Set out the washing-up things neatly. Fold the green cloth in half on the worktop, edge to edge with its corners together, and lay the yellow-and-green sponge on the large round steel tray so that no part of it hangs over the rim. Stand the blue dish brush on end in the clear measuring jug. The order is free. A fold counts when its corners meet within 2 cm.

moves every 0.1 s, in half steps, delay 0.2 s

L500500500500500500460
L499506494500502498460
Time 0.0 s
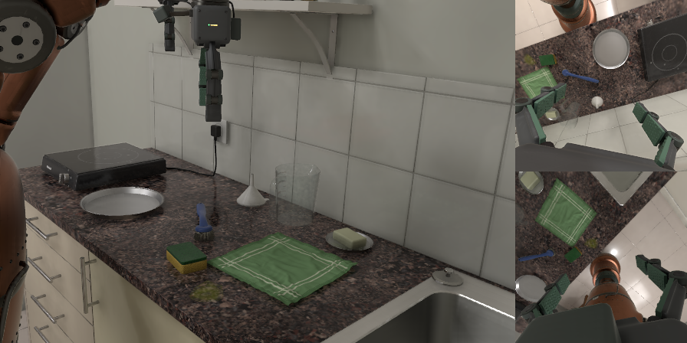C517 R479541472500600500518500402138e419504414 L438524606500600500482500598138e389500545

L502514484500506498460
L507530467497512494460
R498498498 L511548451497518492464
L516566434495524488500e484482411
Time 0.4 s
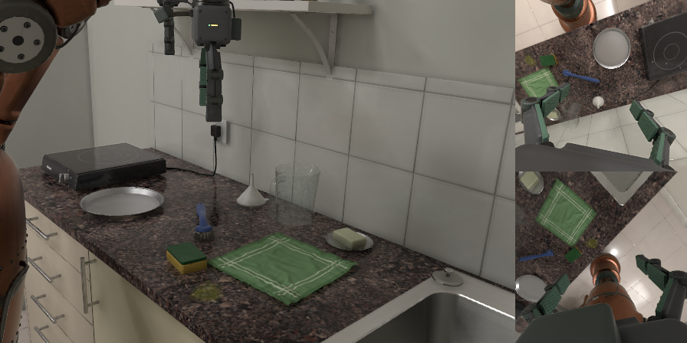C517 R479541472500600500518500402138e419504414 L439526604501600499485501599119e389499541

L519578422495528488500e483484403
L522588414495532486500e498500394
L522592410495534486500e523520385
L524592409495534484500e535536386
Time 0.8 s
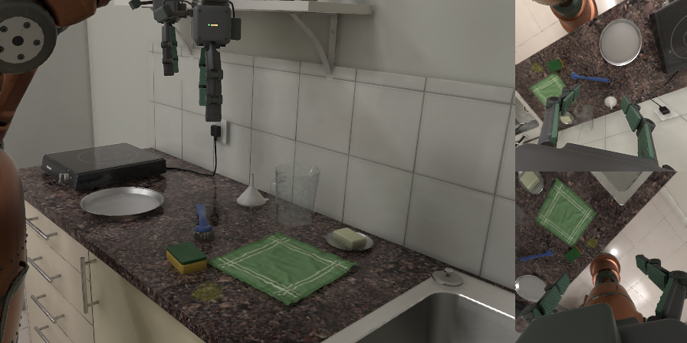C517 R479541472500600500518500402138e419504414 L442539591508600495501504600092e387497524

L524592409493534485500e540544394
L522592412493532485500e535548404
L522594412493532485500e534552410
L522594412493534485500e526552417
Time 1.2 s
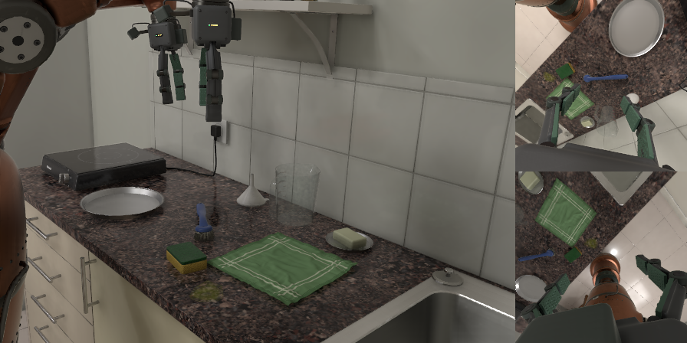C517 R479541472500600500518500402138e419504414 L447555575516598489522507597092e393503505

L524592409493534485500e529558421
L522592410493534487500e525558427
L522592410495534486500e527568427
L522592410493534485500e520562434
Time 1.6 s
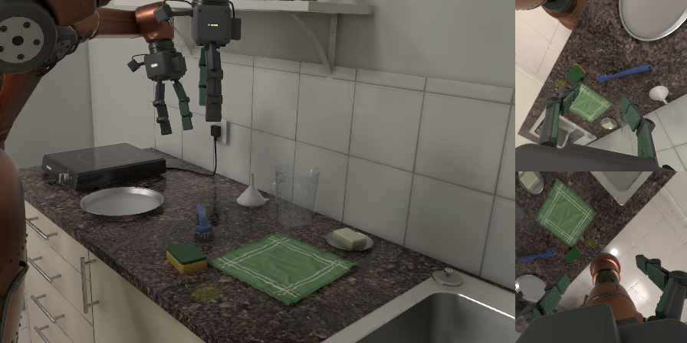C517 R479541472500600500518500402138e419504414 L451572560522596482542508590092e398513491

L522594410493534485500e511552443
L522592410493534485500
L520592412493534485500
L522592412493532485500
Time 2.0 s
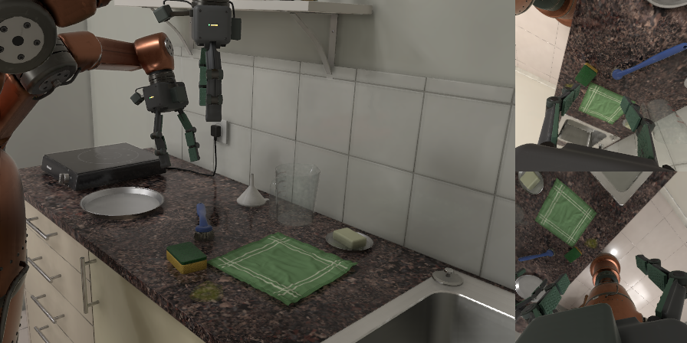C517 R479541472500600500518500402138e419504414 L455588544526593473560506579092e400523480

L522592412493532485500
L520588416495532486500
L517578424495528486500e503540470
L514562438495524488500e502530478
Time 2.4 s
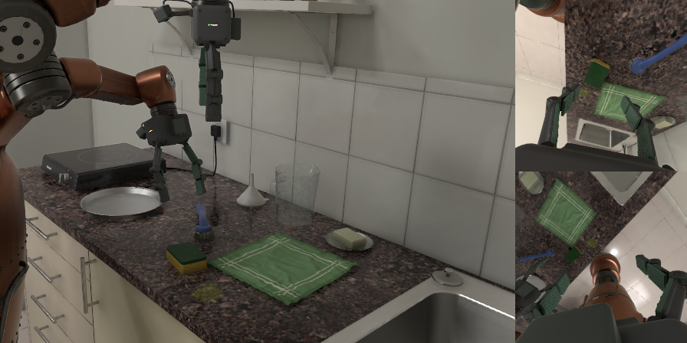C517 R479541472500600500518500402138e419504414 L459604529527589464575503566092e401531473

L510546455495516492500e503522486
L507530471497510494500e501514490
Le502508496
hold
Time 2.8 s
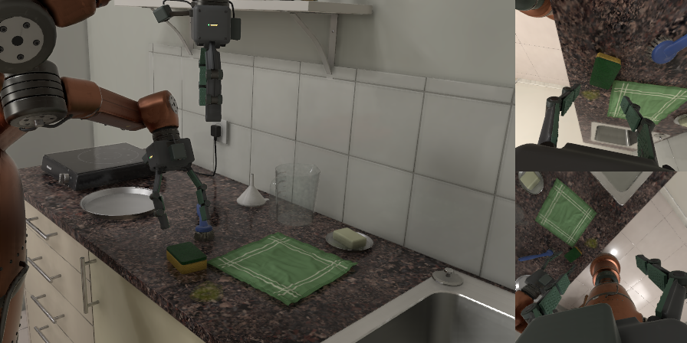C517 R479541472500600500518500402138e419504414 L461614520528587459583500556092e402536469

hold
hold
L498510500500500500497
L498522500500502500497
L498544500
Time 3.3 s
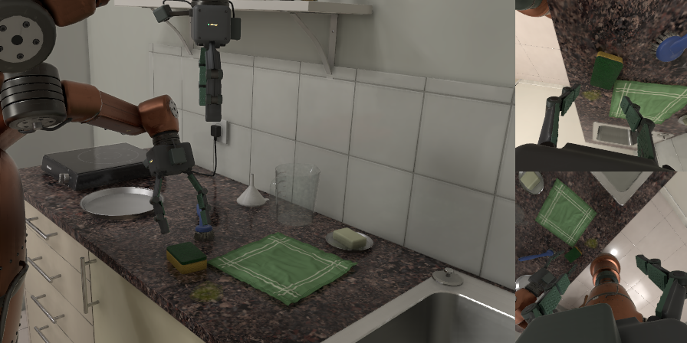C517 R479541472500600500518500402138e419504414 L461614519528587459583500556092e402537469

L500562502
L498572502
L498572500e524550496
L498558500e520548494
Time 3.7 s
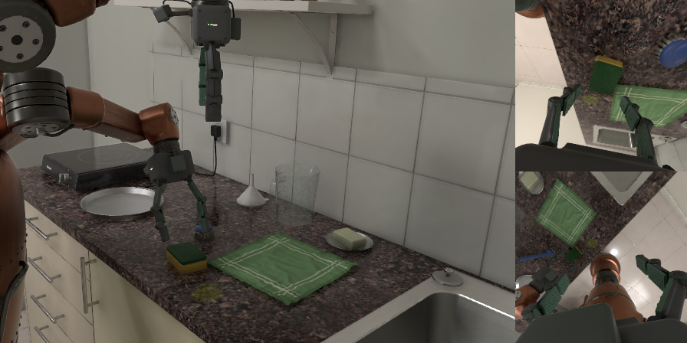C517 R479541472500600500518500402138e419504414 L461622519528587458584500555089e405541469

L498544500e516542495
L500524500e508524495
Le504514498
hold
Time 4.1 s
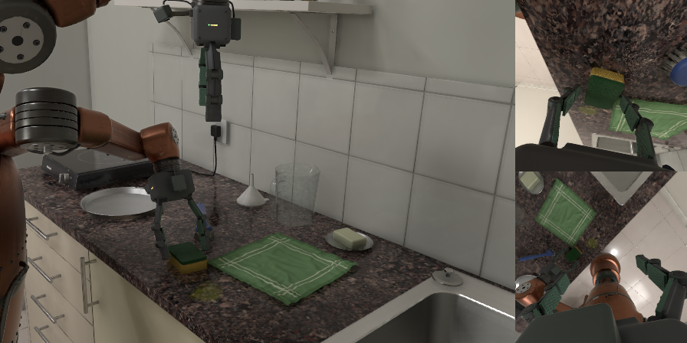C517 R479541472500600500518500402138e419504414 L461632519528587458584500555089e408548468

L498500500500500500461
hold
hold
hold
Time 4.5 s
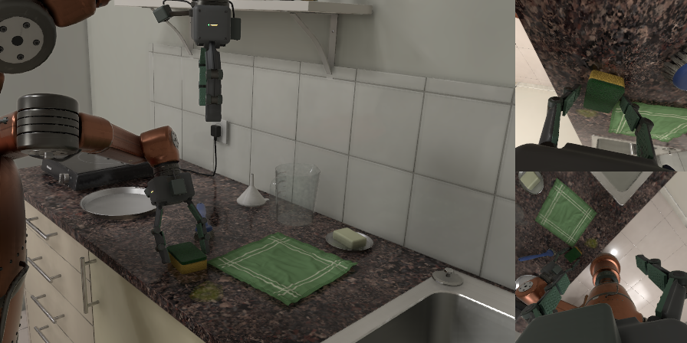C517 R479541472500600500518500402138e419504414 L461633519528587458584500555087e408549468

hold
hold
hold
hold
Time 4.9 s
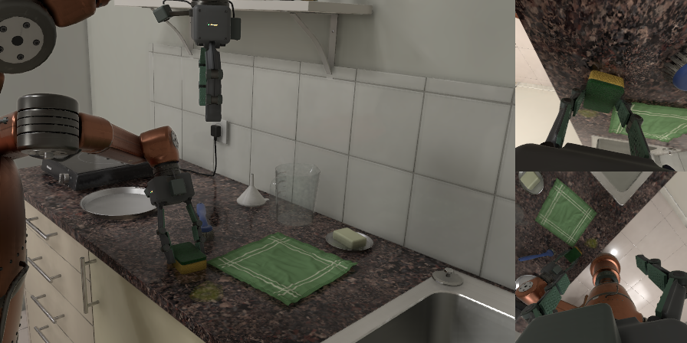C517 R479541472500600500518500402138e419504414 L461633519528587458584500555057e408549468

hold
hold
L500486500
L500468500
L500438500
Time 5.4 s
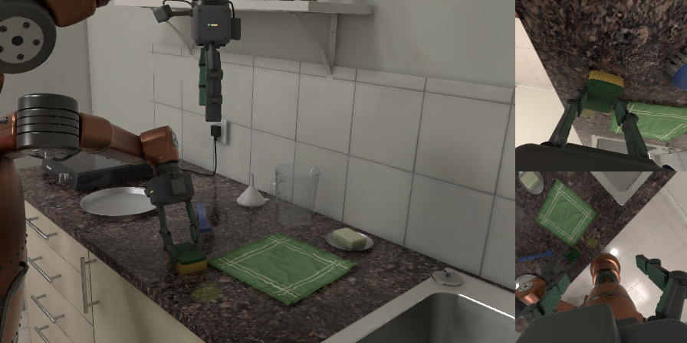C517 R479541472500600500518500402138e419504414 L461632519528587458584500555051e408549468

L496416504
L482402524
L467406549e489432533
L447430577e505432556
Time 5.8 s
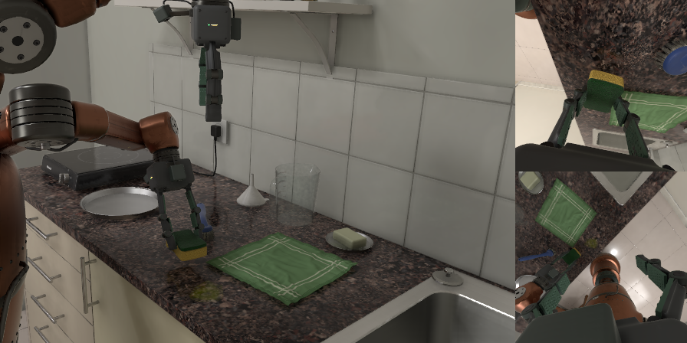C517 R479541472500600500518500402138e419504414 L460620520528587458583500555056e405543468

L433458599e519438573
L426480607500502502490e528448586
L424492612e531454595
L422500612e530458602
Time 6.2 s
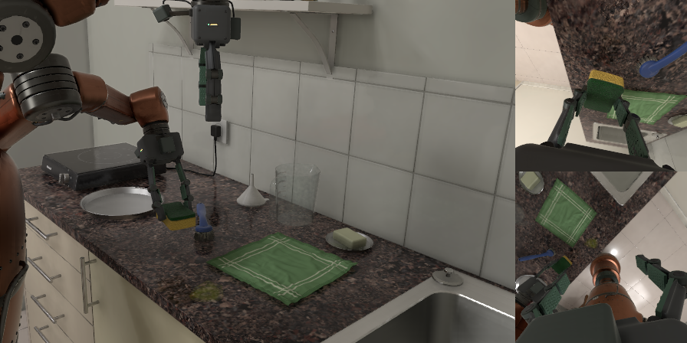C517 R479541472500600500518500402138e419503414 L450610535528586458584500555055e407531480

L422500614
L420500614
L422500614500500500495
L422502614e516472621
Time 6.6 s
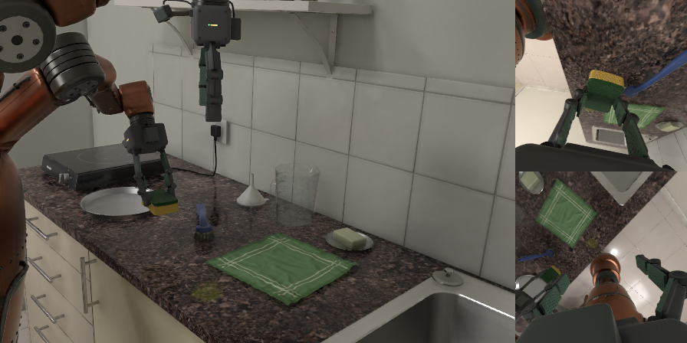C517 R479541472500600500518500402138e419504414 L436610555528586458584500555048e412524498

L422502614e508474624
L423500616502500502500e502480624
L423500616e496484625
L422500614
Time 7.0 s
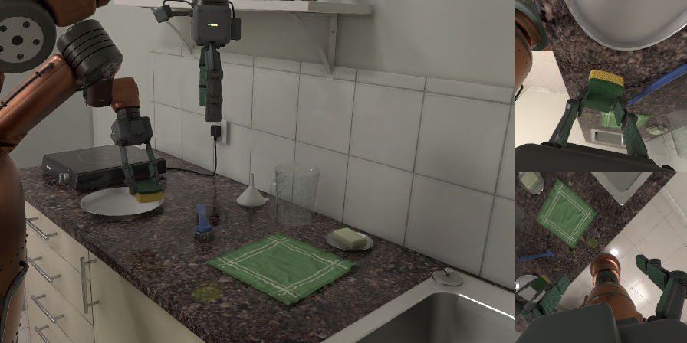C517 R479541472500600500518500402138e419504414 L423610574528586457584500555050e413519520

L422502614
L422510612
L426524607
L442554586e488526608
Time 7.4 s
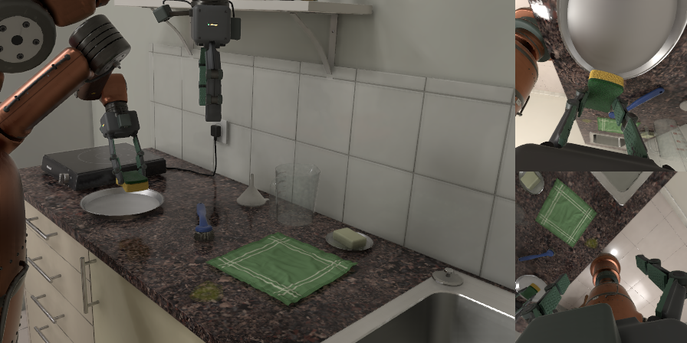C517 R479541472500600500518500402138e419504414 L410610594528586458584500555050e411518542

L459582560e497536591
L479592532
L491584513
L496566502
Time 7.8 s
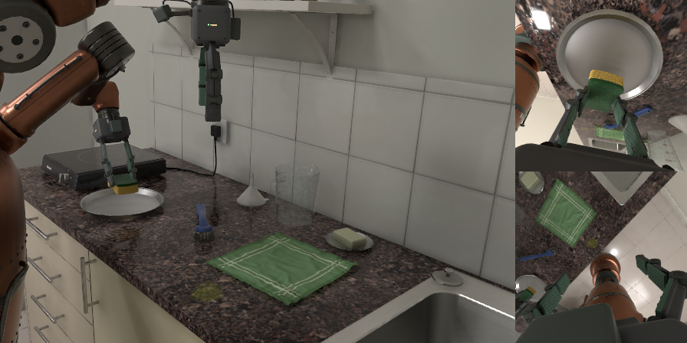C517 R479541472500600500518500402138e419504414 L401622607528586457584500555050e410524560

L498550498502500500530
L500528498502500500500
hold
hold
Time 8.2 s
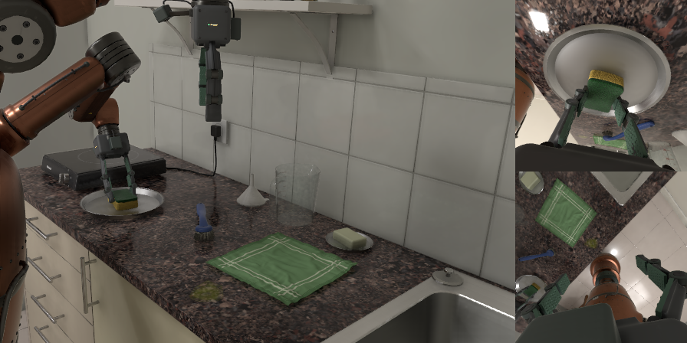C517 R479541472500600500518500402138e419503414 L401632607528586458584500554059e412528564

hold
hold
hold
hold
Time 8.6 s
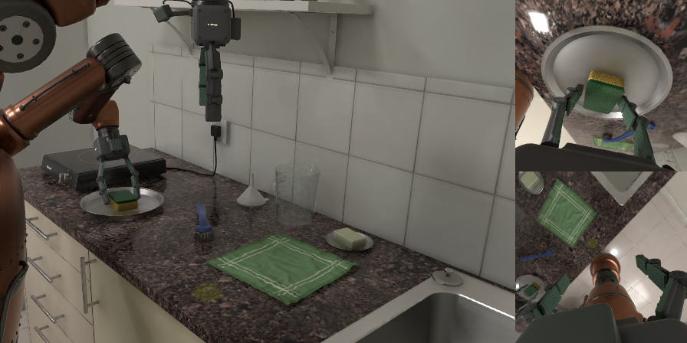C517 R479541472500600500518500402138e419503414 L401632607527587458584500554080e412528564

L500486500
L500470500
L500446500
L504426498500500502476
L524412494506504503500
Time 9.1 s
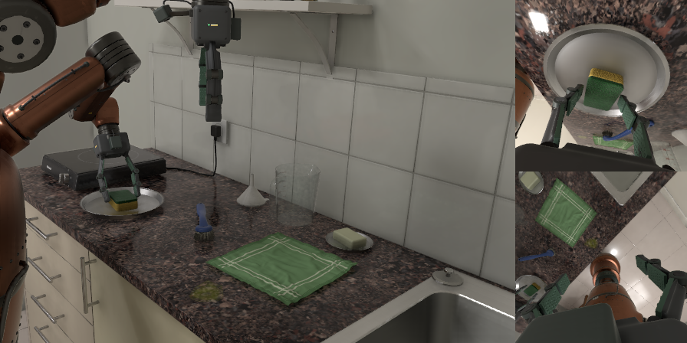C517 R479541472500600500518500402138e419504414 L401628607527587458584500555080e411526562

L551414487513510505500
L582438478519518506500e521486402
L604470474523522510500e534506390
L618492473527524509500e540524390
